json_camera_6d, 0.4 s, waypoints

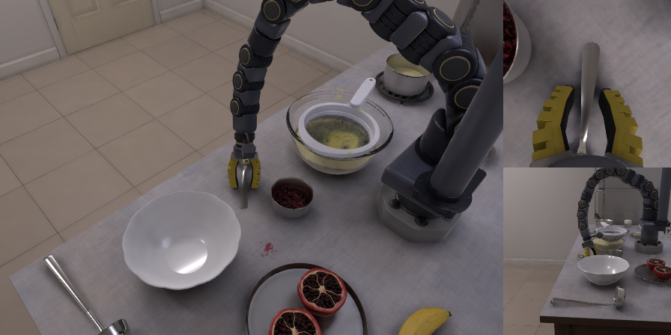R -17 33 851, -1 95 33, -100 -1 0, 28. Camera 651, 2 -70 -71
{"arm": {"position": [-0.017, 0.033, 0.851], "rotation": [-0.005, 0.326, -0.946, -1.000, -0.014, 0.000], "gripper": 0.028}}

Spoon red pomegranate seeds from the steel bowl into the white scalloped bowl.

{"arm": {"position": [-0.017, 0.032, 0.851], "rotation": [-0.006, 0.325, -0.946, -1.000, -0.015, 0.001], "gripper": 0.003}}
